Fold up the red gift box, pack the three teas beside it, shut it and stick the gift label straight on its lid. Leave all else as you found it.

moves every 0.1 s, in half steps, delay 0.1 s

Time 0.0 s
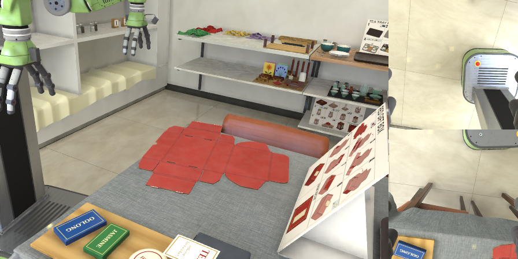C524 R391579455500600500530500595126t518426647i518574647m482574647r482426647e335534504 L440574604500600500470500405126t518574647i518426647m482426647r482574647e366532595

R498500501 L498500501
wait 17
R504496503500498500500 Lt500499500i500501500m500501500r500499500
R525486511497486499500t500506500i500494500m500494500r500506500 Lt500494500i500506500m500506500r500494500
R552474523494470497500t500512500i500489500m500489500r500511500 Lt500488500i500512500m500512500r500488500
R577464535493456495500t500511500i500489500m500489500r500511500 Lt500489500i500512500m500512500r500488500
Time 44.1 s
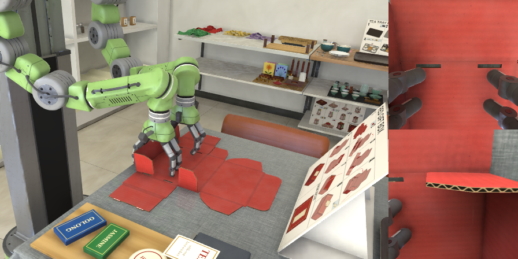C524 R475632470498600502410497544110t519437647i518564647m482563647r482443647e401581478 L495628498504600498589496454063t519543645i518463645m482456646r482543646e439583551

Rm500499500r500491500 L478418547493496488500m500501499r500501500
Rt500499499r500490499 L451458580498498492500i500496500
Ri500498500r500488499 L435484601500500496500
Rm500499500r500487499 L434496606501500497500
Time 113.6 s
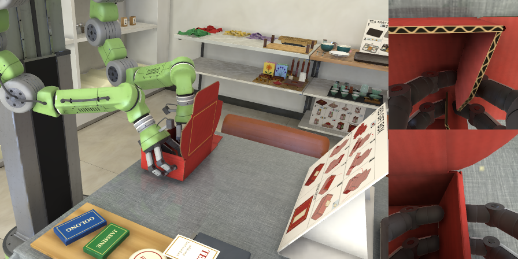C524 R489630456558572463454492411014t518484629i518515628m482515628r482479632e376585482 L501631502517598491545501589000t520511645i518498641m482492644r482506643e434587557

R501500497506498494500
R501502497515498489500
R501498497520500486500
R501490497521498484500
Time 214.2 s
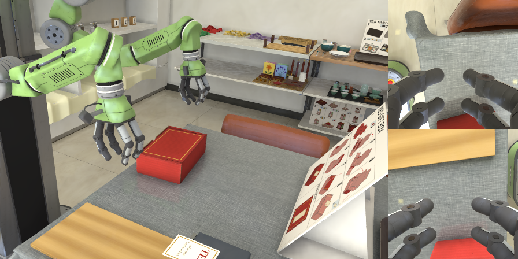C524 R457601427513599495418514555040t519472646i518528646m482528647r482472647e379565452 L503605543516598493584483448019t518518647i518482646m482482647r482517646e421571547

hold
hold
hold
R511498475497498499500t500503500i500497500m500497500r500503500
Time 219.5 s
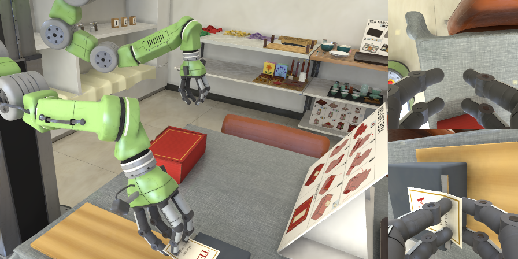C524 R493613369544587477423550539005t519491647i518511647m482511647r482491647e402566427 L503605543516598493584483448019t518518647i518482646m482482647r482517646e421571547

R500494500t500510496i500494497m500493496r500510495
R503488498t500513495i500489494m500487494r500516492
R507484496i500488495
R509480495r500512494
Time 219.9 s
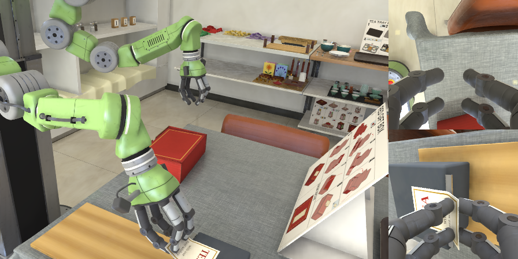C524 R494611369544587477423550539000t519495646i518508645m482508645r482495645e402566427 L503605543516598493584483448019t518518647i518482646m482482647r482517646e421571547

R510472494
R516464491i500491496
R517462490
R519460489
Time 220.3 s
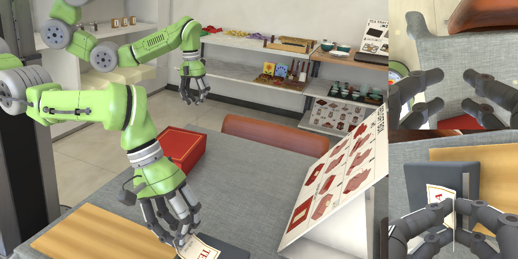C524 R497606367544587477423550540000t519496646i518507645m482507645r482495645e405562425 L503605543516598493584483448019t518518647i518482646m482482647r482517646e421571547

R519456489
R519454489
R514452492
R509452495
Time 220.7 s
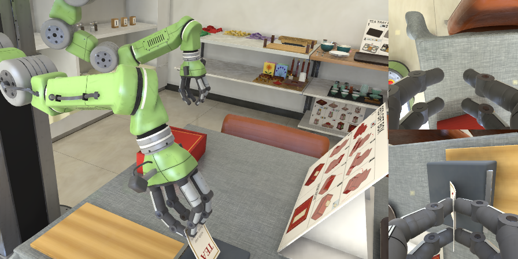C524 R501597365544587477423550540000t519496646i518507645m482507645r482495645e410556423 L503605543516598493584483448019t518518647i518482646m482482647r482517646e421571547

R503468498
hold
hold
R494494531499500498500 L499498487502514499500
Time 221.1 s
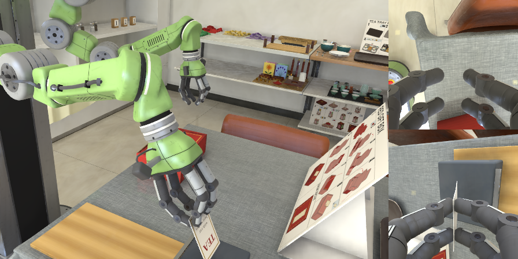C524 R502592364544587477423550539000t519496646i518507645m482507645r482495645e411552421 L503605543516598493584483448019t518518647i518482646m482482647r482517646e421571547

R488492564498498497500 L499496470504528500500
R482492595497498495500e466542558 L501494461506538499500e506496494
R481494614496496493500 L502494458505542497500
R481498625498496492500 L502494455505544497500
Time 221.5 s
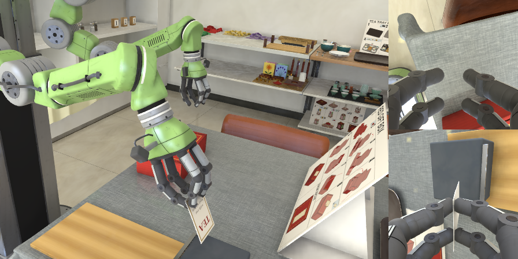C524 R500591378547585476424553538000t519496646i518507645m482507645r482495645e407558429 L503604537515599494571484431019t518518647i518482646m482482647r482517646e421570546

R479506626499496494500 L501494453506544499500
R479506626499498494500 L501494453508544498500
R479508626497496495500 L501496453506544499500
R480508628497496495500 L501494453505544497500
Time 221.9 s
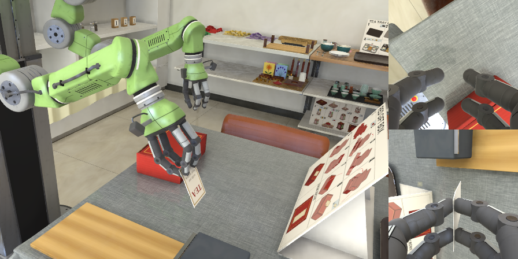C524 R496591405552582475426558535000t519496646i518507645m482507645r482495645e397568443 L504604527514599494545488412019t518518647i518482646m482482647r482517646e423568544

R480506628499496494500 L501492453505544497500
R480506628498496492500 L501494453505544497500
R478506627498496492500t500509495m500492497 L501494453506544499500
R479506626498496492500 L501494456505544497500
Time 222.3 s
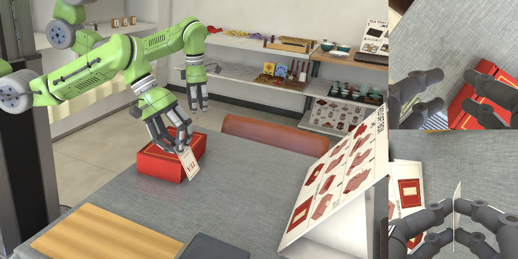C524 R492593431557578475428562531000t519496646i518507645m482507645r482495645e387574454 L505603517513599494515492401019t518518647i518482646m482482647r482517646e425566541

R479506626499496494500 L501494456505542497500
R480508624497496495500 L501494461505538497500
R480508619497498495500 L500494463505534497500
R481506605499498494500 L500494468503530498500
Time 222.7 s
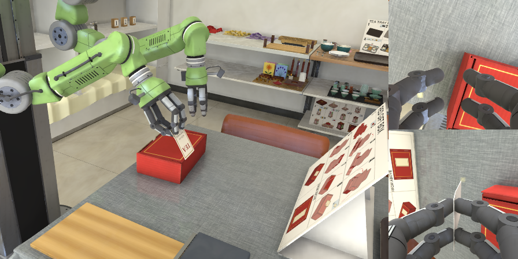C524 R488594457561575474431566528000t519496646i518508645m482507645r482495645e380578462 L505602509513599495485497401019t518518647i518482646m482482647r482517646e428564538

R483504592499496494500 L500494472503526498500e512498489
R488502573e493500516 L500496475503524498500e512504489
R490502556501498497500e496496514 L499498478502520499500e510502490
R494500531e497496506 L499496487502512499500e506496494
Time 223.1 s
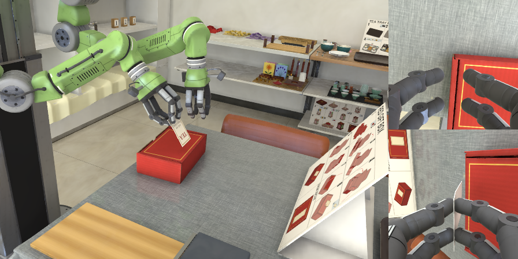C524 R485595475564572474433569527000t519496646i518508645m482507645r482495645e378579467 L506601503513599495467500406019t518518647i518482646m482482647r482517646e430563535

R495500512
hold
hold
hold
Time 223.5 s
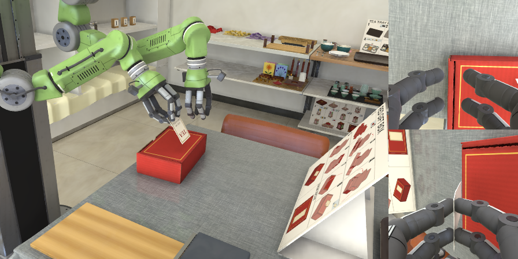C524 R485595478565572475433569527000t519496646i518508645m482507645r482495645e377578468 L506601502513599495463500407019t518518647i518482646m482482647r482517646e430563534

hold
R499498498
L497498499
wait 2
R497512502499500498500
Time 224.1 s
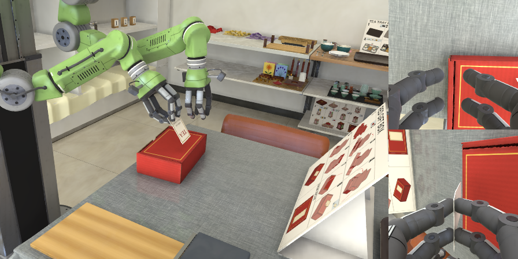C524 R485595477564572475433569527000t519496646i518508645m482507645r482495645e378578468 L506601502513599495464500407019t518518647i518482646m482482647r482517646e430563534

R494524506498498497500
R493532504
R494530501499500498500 L498498497
R494528501 L495500482
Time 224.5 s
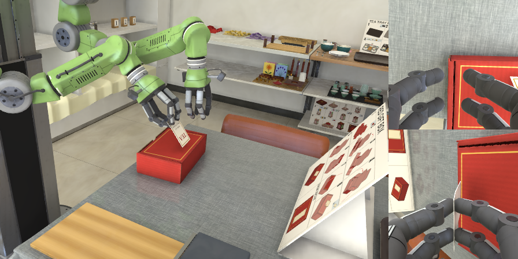C524 R485599478566571475434570525000t519496646i518508645m482507645r482495645e376580467 L506601502513599495464500407019t518518647i518482646m482482647r482517646e430563534

R492526502 L492504465501500502500
R488526502 L488506454
R486526503 L487506448499500503500
R484522504 L488506450499500503500
